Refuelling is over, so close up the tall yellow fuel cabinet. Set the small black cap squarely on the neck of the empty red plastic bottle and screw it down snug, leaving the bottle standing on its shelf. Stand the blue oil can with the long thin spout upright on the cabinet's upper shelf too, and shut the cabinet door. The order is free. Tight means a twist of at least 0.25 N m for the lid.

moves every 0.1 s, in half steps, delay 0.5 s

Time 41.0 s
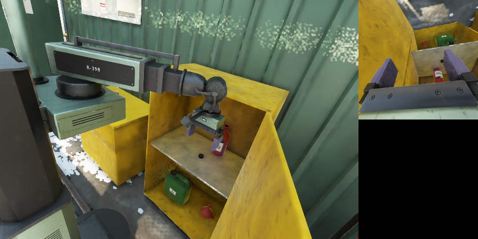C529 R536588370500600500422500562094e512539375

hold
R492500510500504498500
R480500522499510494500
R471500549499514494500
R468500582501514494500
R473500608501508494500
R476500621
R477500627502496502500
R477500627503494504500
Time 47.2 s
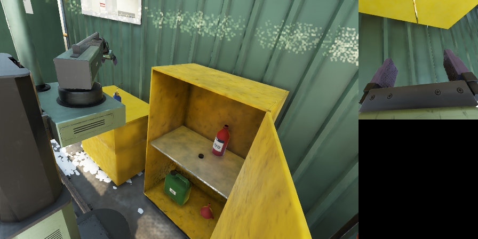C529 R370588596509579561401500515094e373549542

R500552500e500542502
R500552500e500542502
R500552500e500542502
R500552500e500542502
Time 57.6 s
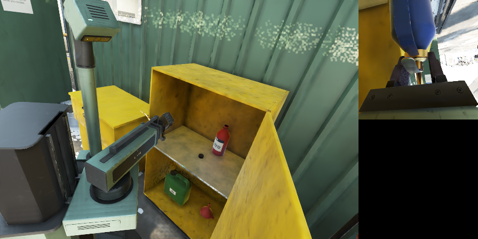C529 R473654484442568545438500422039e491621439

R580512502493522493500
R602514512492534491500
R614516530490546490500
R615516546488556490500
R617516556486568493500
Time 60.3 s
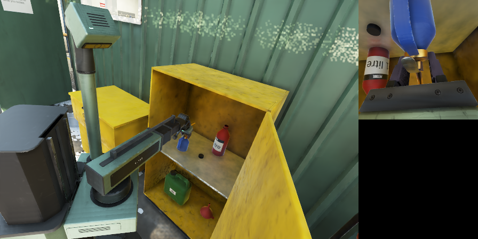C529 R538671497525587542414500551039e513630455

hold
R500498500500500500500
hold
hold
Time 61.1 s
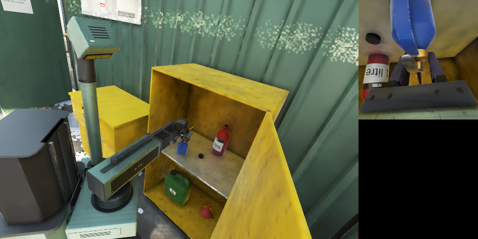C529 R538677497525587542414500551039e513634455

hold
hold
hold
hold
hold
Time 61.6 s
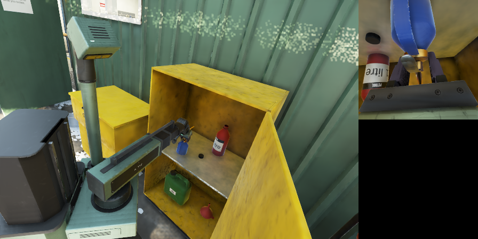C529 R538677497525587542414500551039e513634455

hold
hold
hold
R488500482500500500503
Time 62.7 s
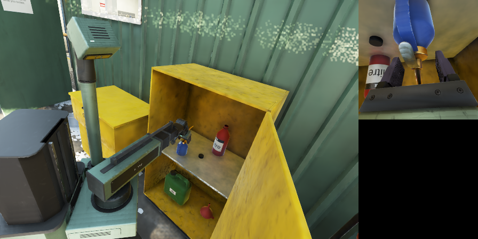C529 R535677492525587542414501550064e509634448

R529498474474422454500
R544502495470422455500
R562508516463422461500
R575514528459424468500
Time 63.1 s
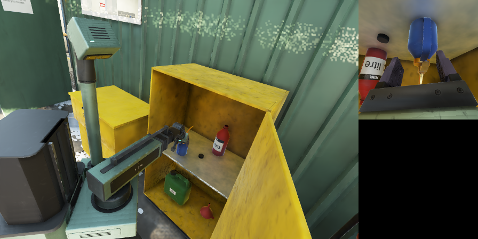C529 R532676479527585545404523515067e505634435

R580520533455430479500
R576522533455436489500
R571522528455438501500
R564520522457442509500
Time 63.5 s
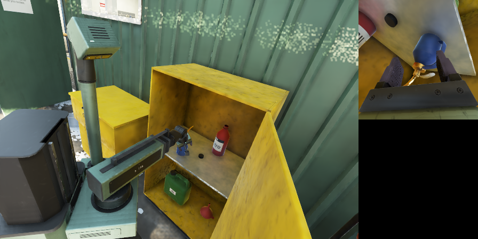C529 R540676475529585544427549453067e513634435

R555514517462448512500
R546508513466456515500
R534504507475466515500
R522502506484476511500
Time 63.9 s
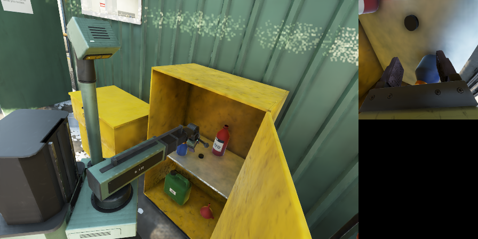C529 R557680482521594527471533410067e534634451

R511500504493488506500
hold
hold
R498500500500500500500
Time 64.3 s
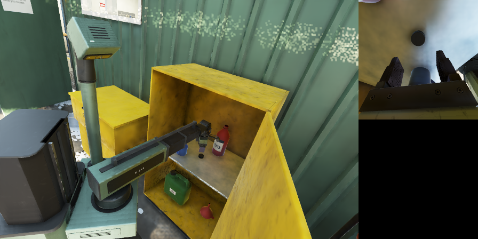C529 R569683485504600505505505400067e551634465

R500502500
R500510500e500510500
R500524500e500524500
R500540500e500536500
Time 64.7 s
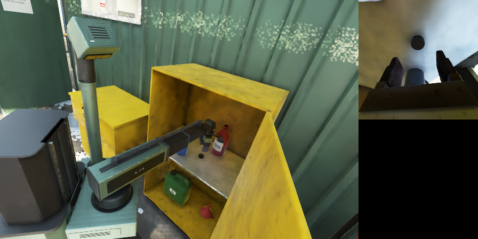C529 R571683486500600500513500401067e554634467

R500552500e500544500
R500556500e500544500
R500556500e500542502
R500556500e500542502
R500552500e500542502
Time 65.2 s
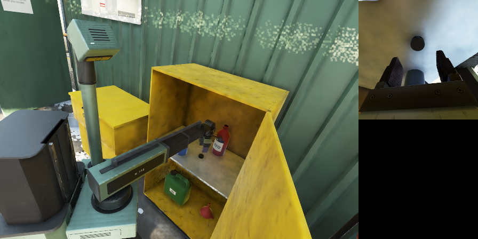C529 R571687486500600500514500401067e554639467

R500544500e500542502
R500526500e500526502
hold
hold
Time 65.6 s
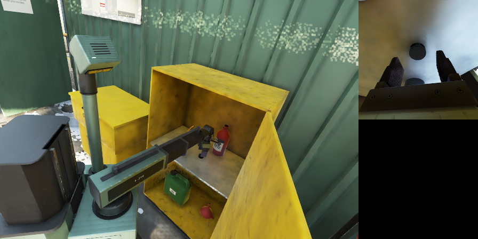C529 R571697486500600500514500401067e554649467

hold
hold
R500500502500500500460
R503500504500500500460
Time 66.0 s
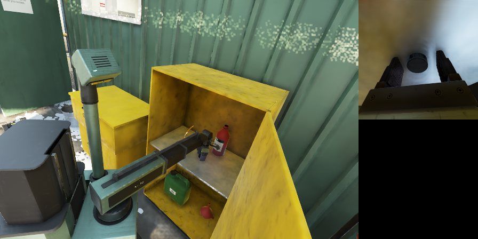C529 R571704486500600500514500401067e554655467

R502500502500500500460
hold
R500500500500500500460
R500500500500500500460
R500500500500500500490
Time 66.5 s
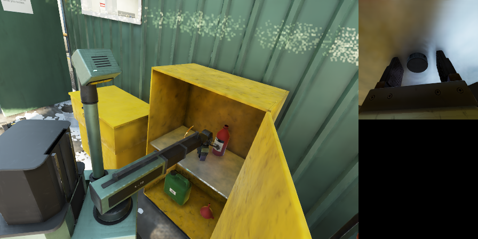C529 R571704486500600500514500401067e554655468

R500500500500500500490
R500500500500500500490
hold
hold
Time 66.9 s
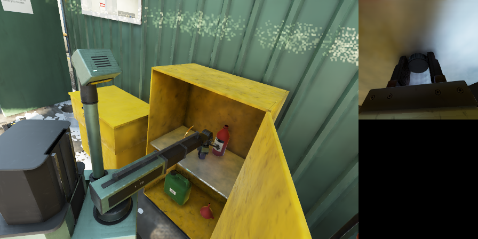C529 R571704486500600500513500401036e554655468

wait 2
R500498500
R500492500e500492502
R500482500e500482502
R500474500e500474502
R500464500e500466502
R500456500e500458502
R500450500e500456502
R500444500e500456502
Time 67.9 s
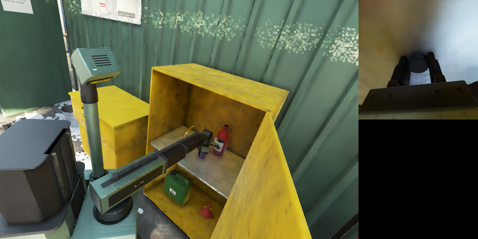C529 R571702486500600500513500401036e554653468

R500444500e500458502
R500442500e500458502
R500444500e500458502
R500444500e500458502
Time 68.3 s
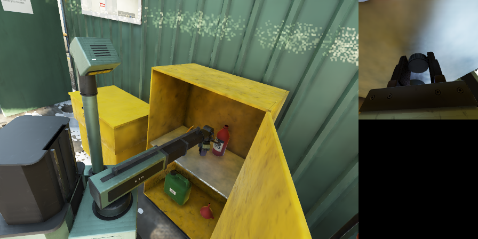C529 R571693486500600500513500401036e554644468

R500444500e500458502
R500442500e500458502
R500442500e500458502
R500442500e500458502
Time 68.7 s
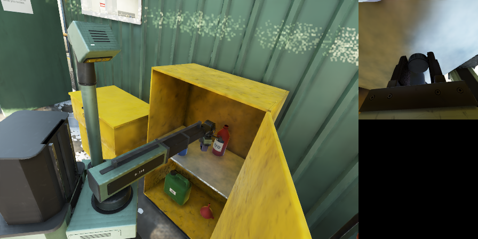C529 R571683486500600500513500401036e554634468

R500442500e500458502
R500444500e500458502
R500444500e500458502
R500442500e500458502
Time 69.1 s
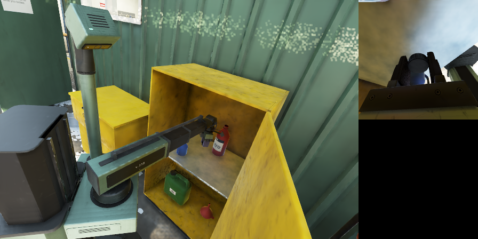C529 R571673486500600500513500401036e554624468

R500444500e500458502
R500444500e500458502
R500444500e500458502
R500444500e500458502
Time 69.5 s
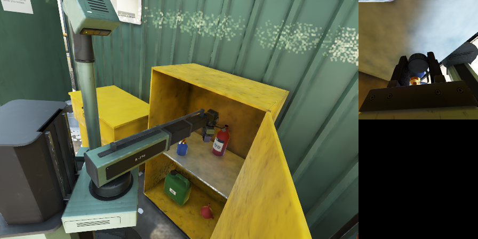C529 R571663486500600500513500401036e554614468

R500446500e500458500
R500446500e500458500
R500450500e500458500
R500458500e500458500
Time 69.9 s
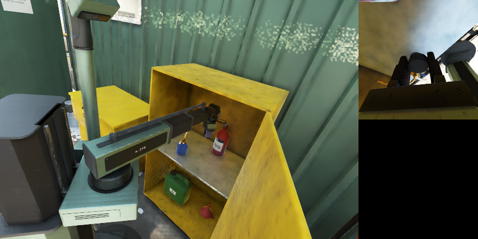C529 R571653486500600500513500401036e554604468

R500470500e500470500
R500484500e500482500
R500494500
hold
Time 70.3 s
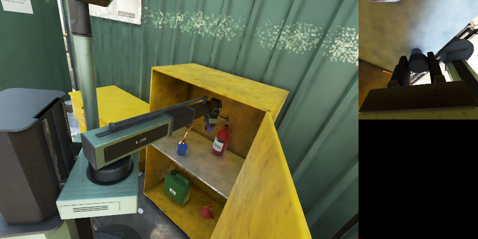C529 R571643486500600500514500401036e554594468

hold
R517500511500498500500
R537500521500494500500
R558500533500490500500
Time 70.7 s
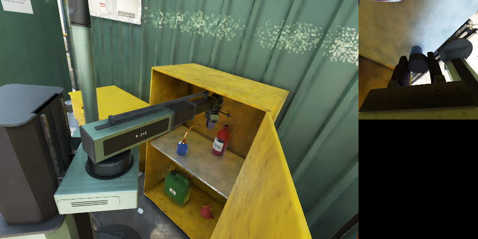C529 R571638486500600500513500401036e554590468

R574500544500486500500
R585500548500484500500
R587500548500486500500
R578500543500488498500
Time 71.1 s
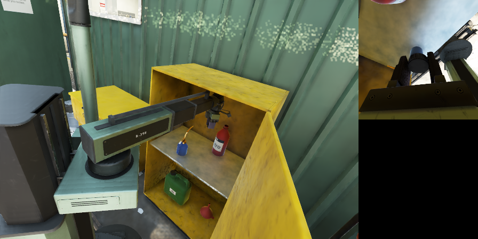C529 R575638488500600500516500401036e558590470

R568500535500488498500
R554500526502490500500
R538500517502494500500
R518500509
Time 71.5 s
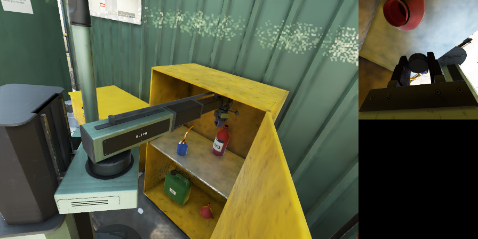C529 R593638498500600500526500404036e575590481

R505500503
hold
hold
R500500500
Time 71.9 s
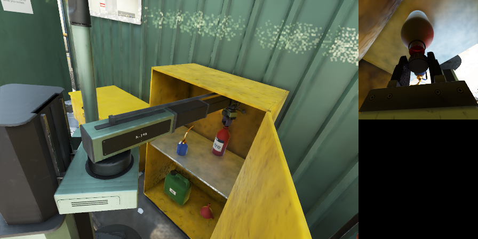C529 R605639504500600500533500406036e587590487

R502500500
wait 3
R500504500
R500516500e500516502
R500530500e500530502
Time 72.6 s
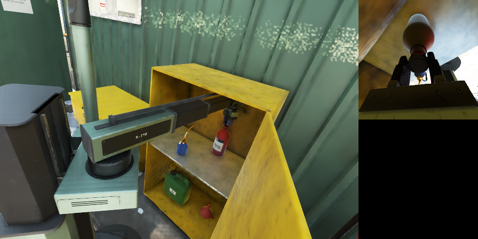C529 R606638505500600500533500406036e588590487

R500532500e500532502
R500520500e500520502
R500506500
hold
hold
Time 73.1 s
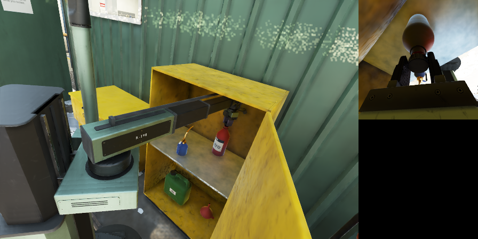C529 R606641505500600500533500406036e588593487

hold
hold
R500504500
R500506500
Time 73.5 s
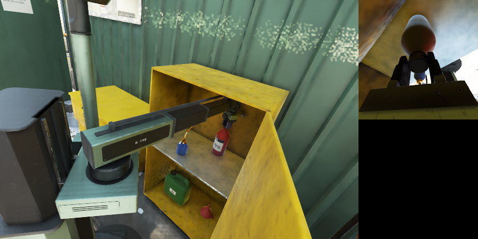C529 R606644505500600500533500406036e588596488

hold
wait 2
R500506502498538500500
R500506502498576500500
R502506502500590500500
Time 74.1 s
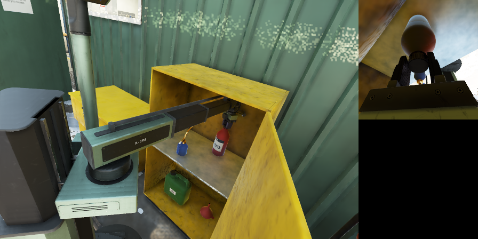C529 R606644504501600500533500406036e588596488

R502506502500592500500
R500506502500592500500
R500504502500592500500
R500504502500592500500
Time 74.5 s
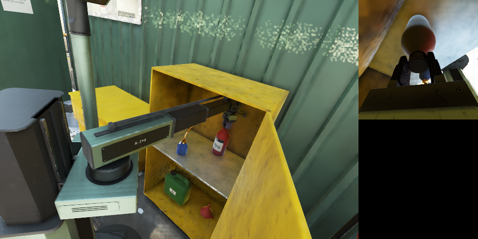C529 R606644504501600500506500400036e588596488

R500504502500590500500
R500504502500590500500
R500504502500592500500
R500504502500592500500
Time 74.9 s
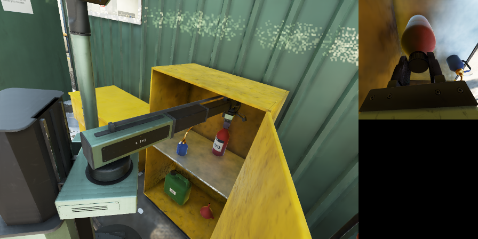C529 R606644504501600500440500420036e588596488

R500504502500586500500
R501504504500554500500
hold
hold
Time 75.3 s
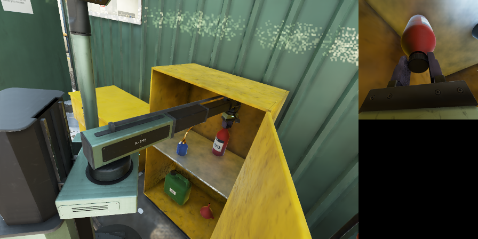C529 R606644504500600500403500477036e588596488

hold
R502502502500540500500
R502502502500578500500
R503502504500590500500
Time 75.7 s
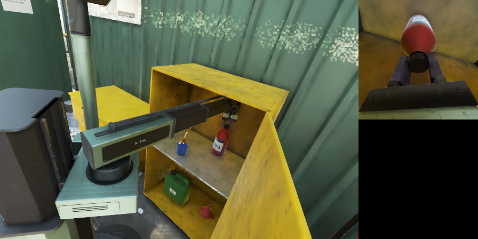C529 R606644504500600500402500518036e588596488

R501502504500592498500
R500502502500592498500
R502502502500592500500
R502502502500592500500
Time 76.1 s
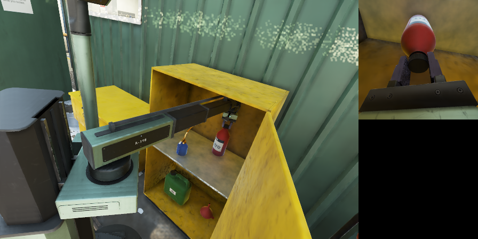C529 R606645504500600500411500545036e588596488

R502502502500590498500
R502502500500592498500
R502502500500592498500
R502502502500592498500
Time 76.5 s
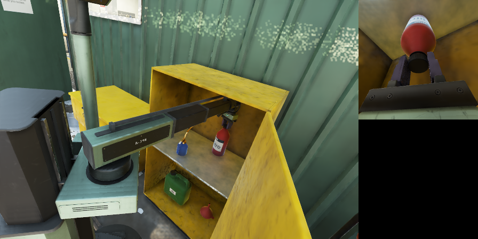C529 R606645505500600500461500592036e588596488

R502500502500584500500
R502500500500552500500
R502500500500520498500
hold
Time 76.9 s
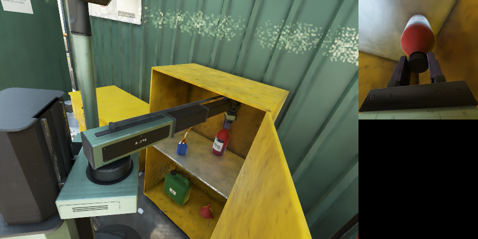C529 R606645505500600500529500596036e588596488

hold
hold
R500502500
R500504500
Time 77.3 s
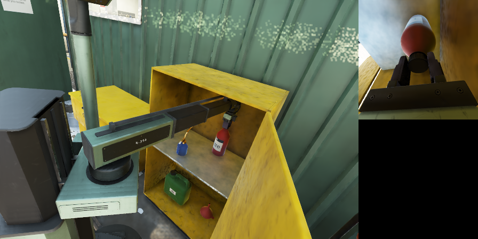C529 R606645505500600500565500576036e588596488

hold
hold
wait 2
R500506502
hold
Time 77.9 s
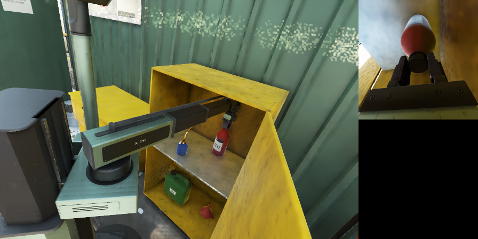C529 R606645504500600500565499576036e588596488

hold
R502506502498534500500
R502506502498568500500
R500506502500580500500
R500506502500576500500
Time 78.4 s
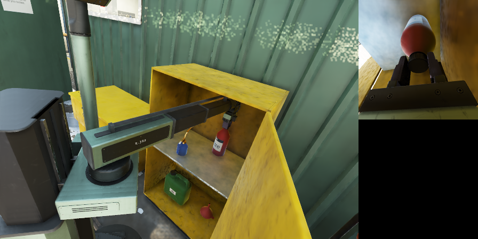C529 R606645504501600500565499576036e588597488

R503506504500548500500
R505506503500518500500
hold
hold
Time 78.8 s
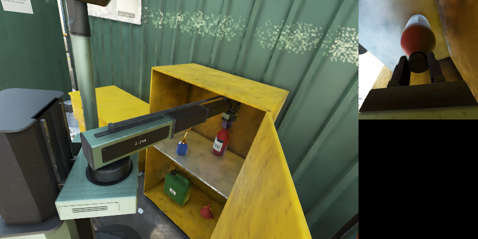C529 R606645504500600500589500545036e588597488

R503506504500500500500
hold
hold
hold
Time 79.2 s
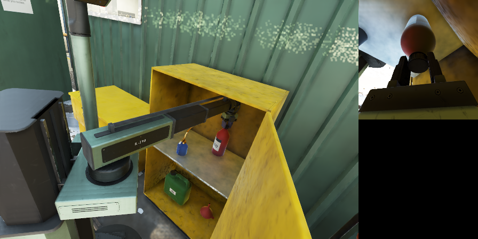C529 R606645504500600500597500525036e588597488

R505506503500500500512
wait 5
R498496498500498500500
R500500500500468500500
R500498500500428500500
R500500500500406500500
R500500500500402500460
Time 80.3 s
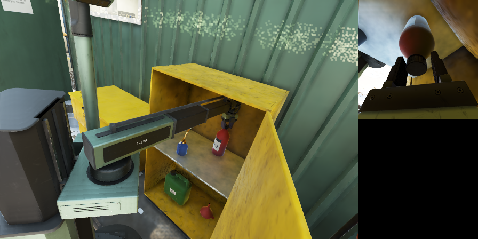C529 R606646505500600500597500525048e588597488

R500500500500434500460
R500500500500476500460
hold
R500500500500500500460
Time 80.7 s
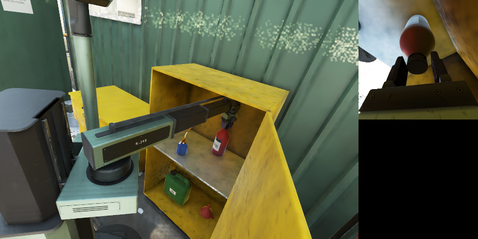C529 R606646505500600500581500558048e588597487

R500500500500500500490
R500500500500500500490
R500500500500500500490
hold
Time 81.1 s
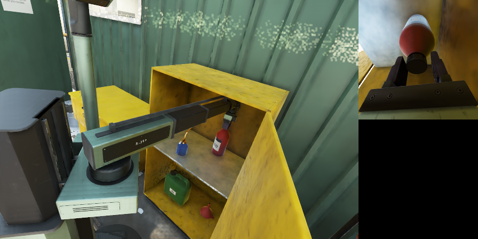C529 R606646505500600500553500585038e588597487

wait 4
R500502500
R500504500
hold
R502504502
hold
hold
hold
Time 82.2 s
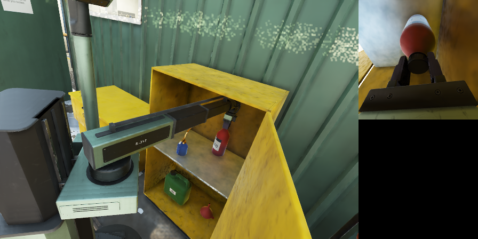C529 R606646504500600500553500585036e588597487

R502506502
hold
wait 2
R503508504498536500500
R503506504498564502500
